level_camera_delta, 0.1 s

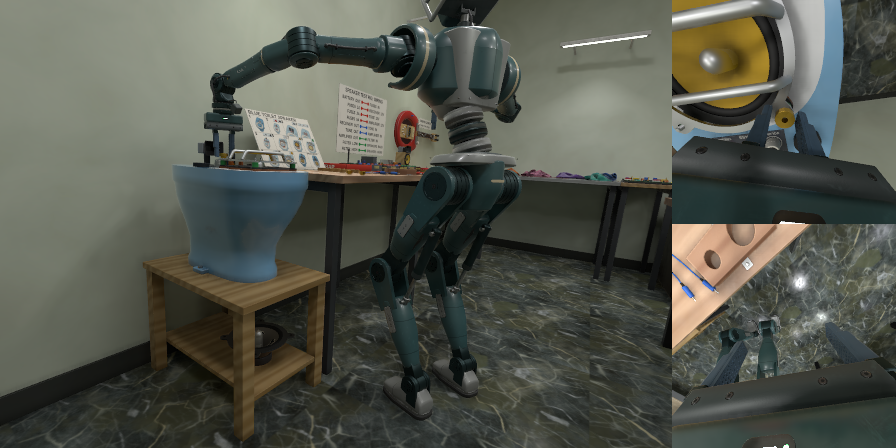R 485 -177 1612, 0 100 -1, 86 0 51, 110. L -362 -8 1112, 0 100 0, -85 0 -52, 33. Base. Camera 846, 1 18 98, 100 -5 0

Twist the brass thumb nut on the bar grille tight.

R500500500500500500500 L500500500500521500467 B500500500
